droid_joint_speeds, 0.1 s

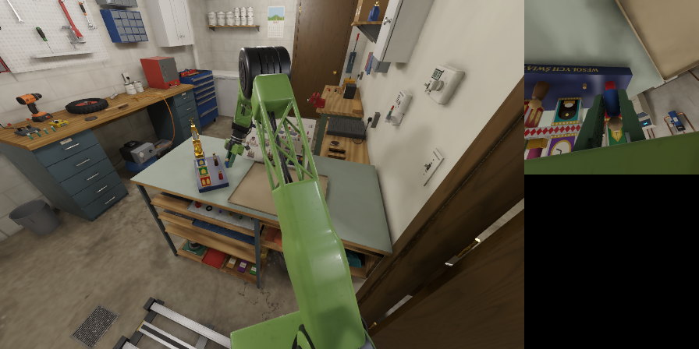R joints -3 45 89 29 62 48, 885 148 95, -23 42 -88, -89 -46 1, 23. Torso joints 637. Base. Head -14 38. Camera 24 173 691, 76 -20 -61, -25 -97 0

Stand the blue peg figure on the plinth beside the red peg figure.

[-0.12, 0.16, -0.23, 0.16, -0.05, 0.32, 1.00, -0.001, 0.000, 0.000, 0.00, 0.00, 0.00]
